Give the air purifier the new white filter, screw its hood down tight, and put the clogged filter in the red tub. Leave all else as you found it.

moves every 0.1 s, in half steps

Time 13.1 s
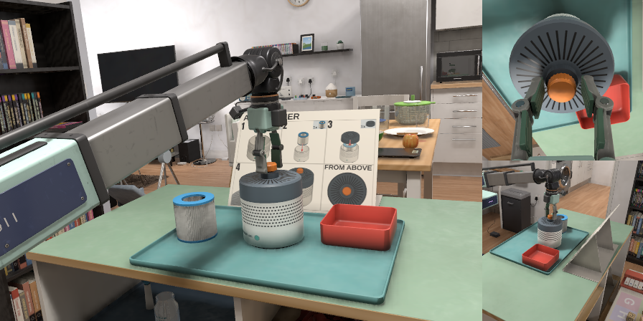C512 R512558491500600500565500576046e498507471

R500500500500502500460
R500500500500500500460
R500500500500500500460
R502500501500500500465
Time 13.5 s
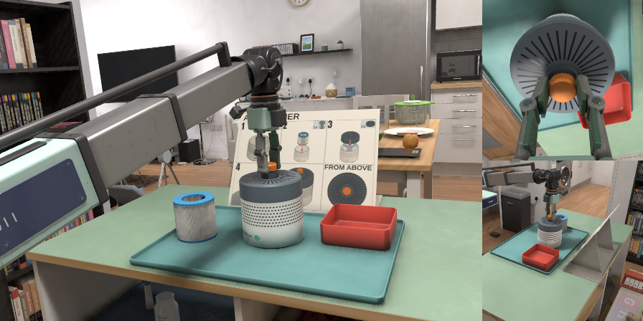C512 R512558491500600500566500575033e498507471

hold
hold
R502500501500482500500
R502500501500440500500
R502500501500398500500
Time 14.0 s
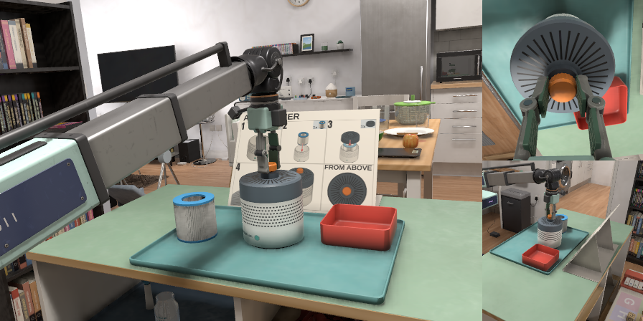C512 R512558491500600500557500582032e498507471

R502500501500370500500
R503500502500360500500
R503500502500356500500
R503500502500356500500
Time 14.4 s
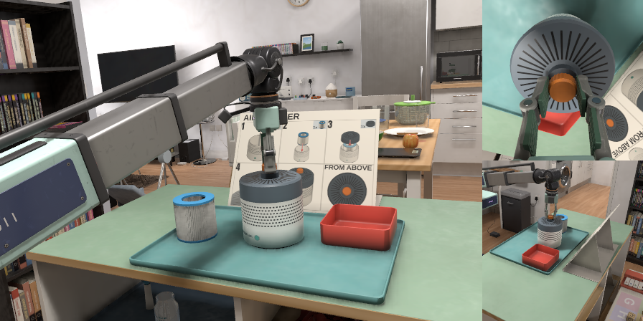C512 R512558491500600500483500599032e498507470

R502500504500356500500
R502500504500356500500
R502500504500356500500
R502500504500356500500
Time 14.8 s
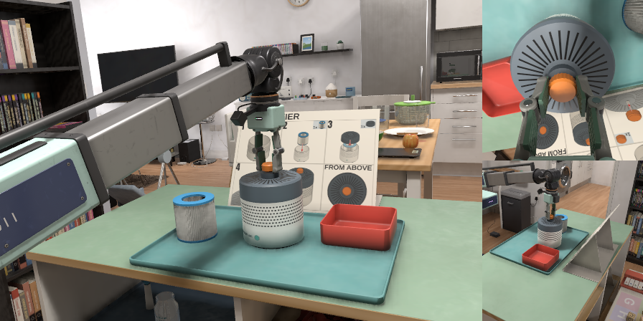C512 R512558491500600500416500554032e498507470

R502500504500356500500
R502500504500356500500
R502500504500356500500
R501500503500356500500
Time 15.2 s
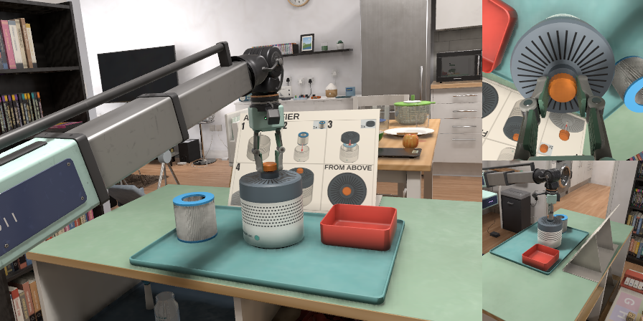C512 R512558491500600500404500474032e498507470

R501500503500356500500
R501500503500356500500
R501500503500356500500
R501500503500356500500
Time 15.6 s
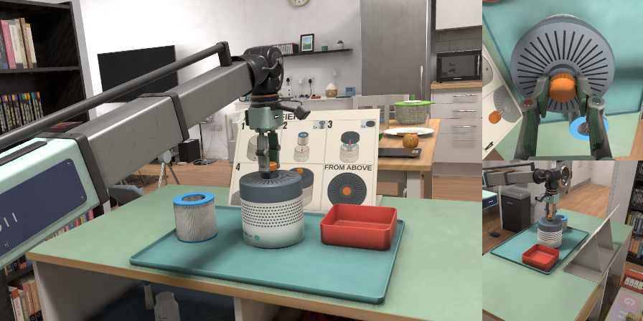C512 R512558491500600500455500411032e498507470

R501500503500354500500
R501500503500354500500
R501500503500356500500
R501500503500374500500
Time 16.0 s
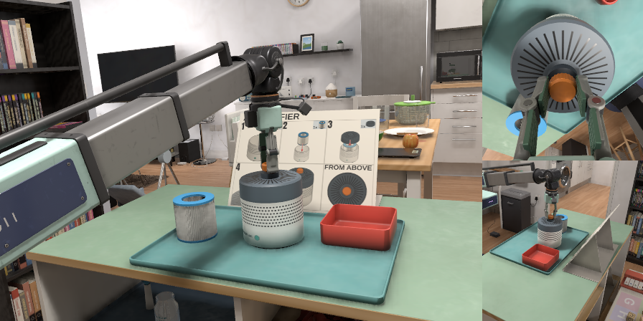C512 R512558491500600500536500407032e498507471

R501500503500416500500
hold
R501500503500484500500
hold
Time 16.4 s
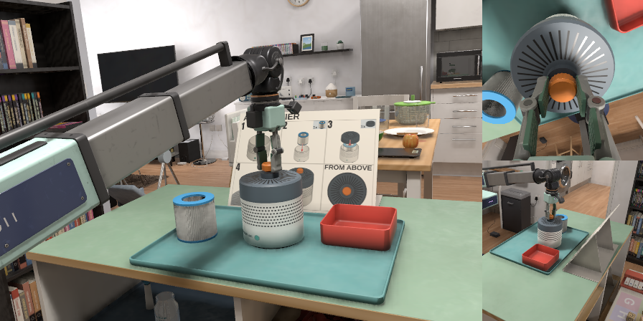C512 R512558491500600500567500426032e498507471

hold
R501500503500500500513
hold
hold
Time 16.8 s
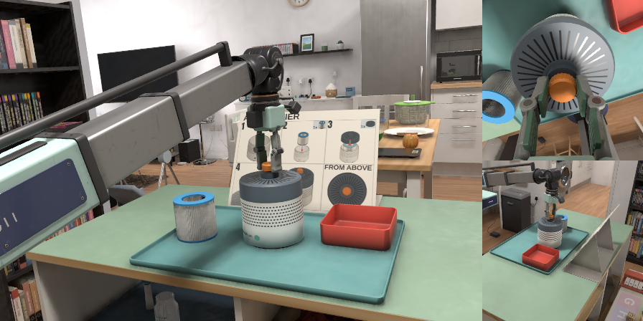C512 R512558491500600500567500426037e498507471

hold
R501500498500502500500
R501500498500536500500
R500500500500582500500
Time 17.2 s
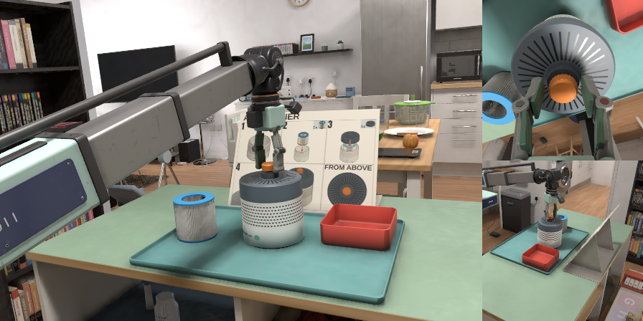C512 R512558491500600500564500423046e498507471

R500500500500618500500
R500500500500636500500
R500500500500640500500
R500500500500642500500
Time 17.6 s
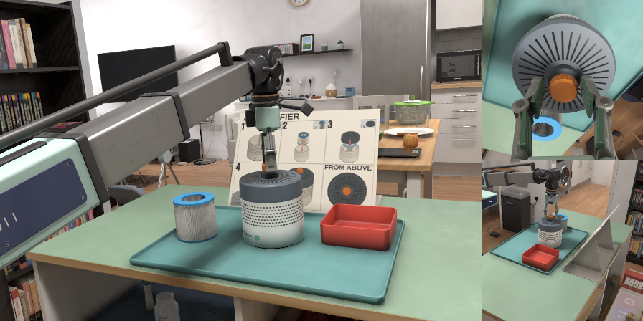C512 R512558491500600500496500400046e499507471

R500500500500642500500
R500500500500642500500
R500500500500642500500
R500500500500642500500
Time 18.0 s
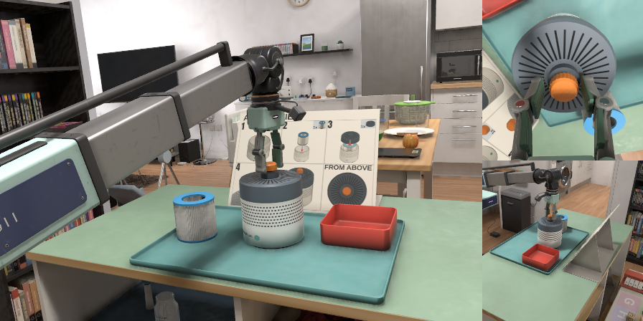C512 R512558491500600500423500436046e498507471

R500500500500644500500
R500500500500644500500
R500500500500642500500
R500500500500642500500
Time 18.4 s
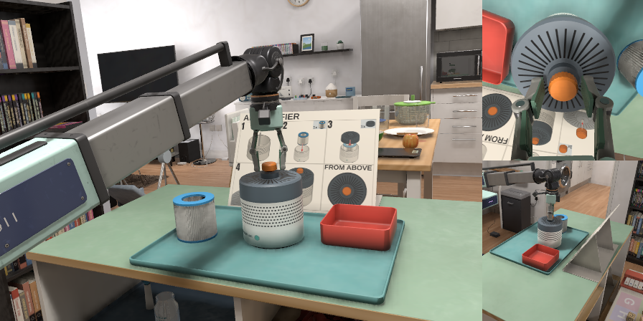C512 R512558491500600500401500515046e498507471

R500500500500642500500
R500500500500642500500
R500500500500642500500
R500500500500642500500
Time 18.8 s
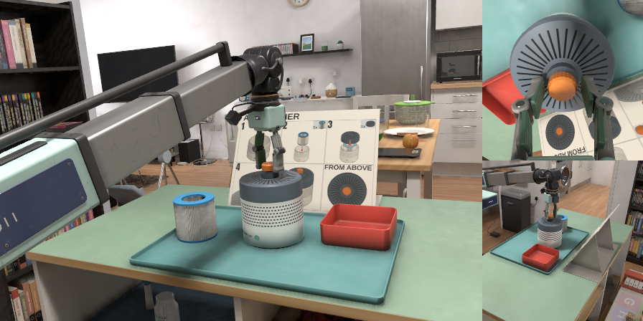C512 R512558491500600500444500583046e498507471

R500500500500642500500
R500500500500642500500
R500500500500642500500
R500500500500640500500
